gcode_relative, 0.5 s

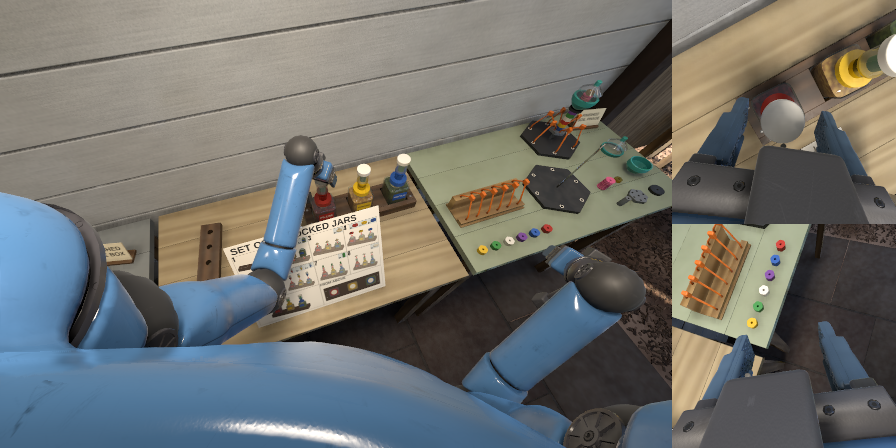R 447 -428 317, 58 -34 -74, -52 -86 -1, 68. L 615 189 234, 43 -5 -90, -11 -99 0, 70. Base. Camera 96 16 887, 49 12 -86, 24 -97 0

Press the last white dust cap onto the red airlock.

T1 G91 G1 X0.0 Y0.0 Z0.0 A0.0 B0.0 C0.0 S68.3
T2 G91 G1 X-12.1 Y0.9 Z36.9
